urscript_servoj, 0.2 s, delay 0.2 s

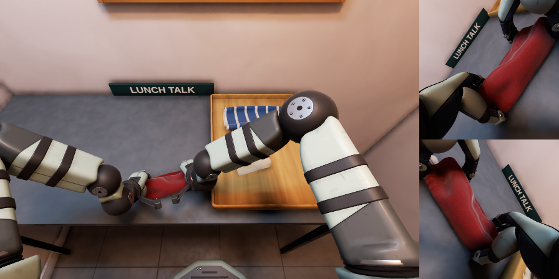R joints 103 -5 51 104 40 33 -14, 436 73 15, 0 1 -100, 89 46 1, 64, tips 12 2 104, 18 78 105, 4 80 105, -11 81 102. L joints 113 35 27 134 36 54 -8, 396 214 15, 1 0 -100, -100 -7 -1, 66, tips 13 -2 104, 18 -80 105, 3 -82 105, -10 -82 102. Torso joints 774. Base. Head 0 53. Camera 127 1 651, 61 0 -80, 0 -100 0
servoj([1.7996, -0.0798, 0.8942, 1.8183, 0.6971, 0.5724, -0.2414]) # right
rq_move(52) # right
set_thumb([0.012, 0.002, 0.104]) # right
set_index([0.018, 0.078, 0.105]) # right
set_middle([0.004, 0.080, 0.105]) # right
set_ring([-0.011, 0.081, 0.102]) # right
servoj([1.9674, 0.6171, 0.4798, 2.3455, 0.6198, 0.9362, -0.1355]) # left
rq_move(46) # left
set_thumb([0.013, -0.002, 0.104]) # left
set_index([0.018, -0.080, 0.105]) # left
set_middle([0.003, -0.082, 0.105]) # left
set_ring([-0.010, -0.082, 0.102]) # left
set_torso([0.774])
set_base([0.000, 0.000, 0.0000])
set_head([-0.0011, 0.9178])

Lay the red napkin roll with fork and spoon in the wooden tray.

servoj([1.8013, -0.0781, 0.8945, 1.8209, 0.6974, 0.5724, -0.2410]) # right
rq_move(107) # right
set_thumb([0.012, 0.012, 0.104]) # right
set_index([0.018, 0.070, 0.105]) # right
set_middle([0.003, 0.072, 0.105]) # right
set_ring([-0.011, 0.073, 0.102]) # right
rq_move(102) # left
set_thumb([0.013, -0.013, 0.104]) # left
set_index([0.018, -0.072, 0.105]) # left
set_middle([0.004, -0.074, 0.105]) # left
set_ring([-0.010, -0.076, 0.102]) # left
set_base([0.000, 0.000, -0.0001])
